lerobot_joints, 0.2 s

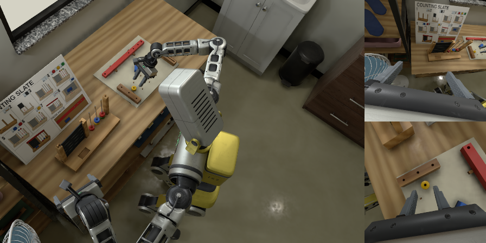R joints 100 93 -115 111 -77 55 -43, 382 -370 870, 26 37 -89, 81 -58 0, 40. L joints 79 74 -30 113 -75 97 7, 397 302 1186, 52 -37 -77, -58 -81 0, 110. Torso joints 379. Base. Camera 177 506 2232, -5 -47 -88, -95 -25 18
{"right_j1.pos": 100.4, "right_j2.pos": 92.6, "right_j3.pos": -114.9, "right_j4.pos": 111.1, "right_j5.pos": -77.4, "right_j6.pos": 55.5, "right_j7.pos": -42.9, "right_grip.pos": 37, "left_j1.pos": 79.4, "left_j2.pos": 74.5, "left_j3.pos": -29.7, "left_j4.pos": 113.0, "left_j5.pos": -75.3, "left_j6.pos": 96.9, "left_j7.pos": 7.2, "left_grip.pos": 100, "t1.pos": 378.6, "forward.pos": 0.0, "left.pos": 0.0, "turn_left.pos": 0.0}

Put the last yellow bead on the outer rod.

{"right_j1.pos": 97.4, "right_j2.pos": 89.3, "right_j3.pos": -116.9, "right_j4.pos": 109.8, "right_j5.pos": -78.1, "right_j6.pos": 50.1, "right_j7.pos": -42.2, "right_grip.pos": 37, "left_j1.pos": 79.4, "left_j2.pos": 74.5, "left_j3.pos": -29.8, "left_j4.pos": 113.0, "left_j5.pos": -75.3, "left_j6.pos": 96.9, "left_j7.pos": 7.2, "left_grip.pos": 100, "t1.pos": 378.6, "forward.pos": 0.0, "left.pos": 0.0, "turn_left.pos": 0.0}
